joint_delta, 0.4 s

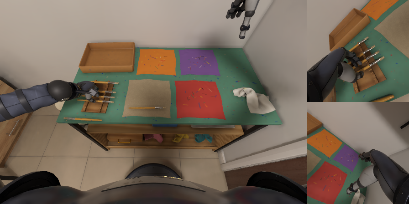R joints 80 49 -45 106 64 -103 42, 552 -261 1177, 0 0 -100, 100 0 0, 96, tips 15 -12 123, 21 106 124, 4 106 125, -13 107 122, -28 104 102. L joints 56 70 -83 116 35 -51 61, 492 297 844, 0 0 -100, -100 6 0, 18, tips 15 -30 124, 24 -63 125, 6 -64 125, -10 -40 66, -21 -39 59. Torso joints 706. Base. Head 0 58. Camera 119 0 1403, 53 0 -85, 0 -100 0

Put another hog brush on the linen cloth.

L505506476482492529502501t500500500i500500500m500501500r500500500l500500500 B500500500 E501500
